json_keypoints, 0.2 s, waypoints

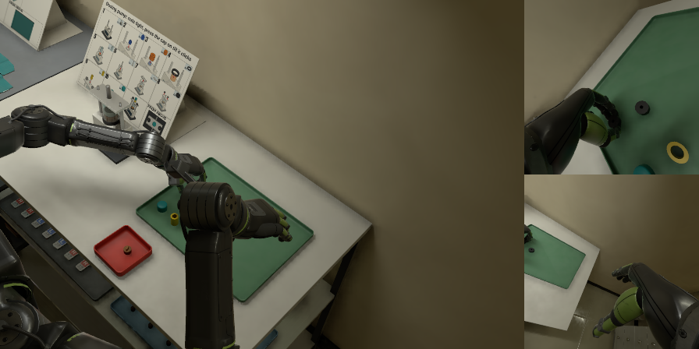R 418 -326 1227, 0 0 -100, 100 0 0, 96, tips 15 -12 123, 21 106 124, 4 106 125, -13 107 122, -28 104 102. L 612 102 828, 0 0 -100, -98 19 0, 19, tips 15 -30 124, 24 -64 125, 6 -64 125, -10 -40 61, -21 -40 55. Base. Camera 9 -709 2017, 50 46 -74, 75 -65 11
{"right": {"points": [418.5, -326.0, 1347.0, 360.3, -325.7, 1227.1, 476.3, -325.8, 1226.9], "thumb": [15.0, -12.0, 123.1], "index": [21.1, 105.6, 124.2], "middle": [4.0, 106.3, 125.3], "ring": [-12.5, 106.7, 121.6], "little": [-28.1, 104.4, 102.2]}, "left": {"points": [612.2, 102.2, 948.1, 593.0, 105.7, 828.1, 631.0, 98.5, 828.1], "thumb": [15.4, -30.3, 123.8], "index": [23.7, -63.6, 125.2], "middle": [5.7, -64.3, 124.8], "ring": [-9.8, -40.0, 60.7], "little": [-20.9, -40.1, 54.7]}, "base": [0.0, 0.0, 0.000]}

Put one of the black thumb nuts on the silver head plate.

{"right": {"points": [418.6, -326.0, 1347.0, 360.2, -325.9, 1227.2, 476.2, -326.0, 1226.9]}, "left": {"points": [610.1, 110.4, 977.9, 597.8, 112.4, 858.0, 621.7, 108.5, 857.9], "thumb": [16.4, -43.0, 119.9], "index": [22.7, -56.8, 123.2], "middle": [6.2, -58.4, 122.9], "ring": [-9.8, -40.0, 58.3], "little": [-20.9, -40.0, 53.0]}, "base": [0.2, 0.0, 0.000]}
